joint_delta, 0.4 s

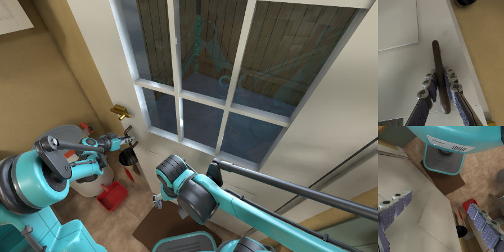R joints -38 -16 121 0 90 38, 257 -3 1026, 0 0 -100, 0 100 0, 116. L joints 18 32 144 43 62 -64, 650 217 981, 64 -43 -64, 56 83 0, 15. Torso joints 163. Camera 52 -13 1670, 67 -12 -73, -17 -98 0

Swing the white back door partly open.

R499500500499500501500 L597405591503514490485
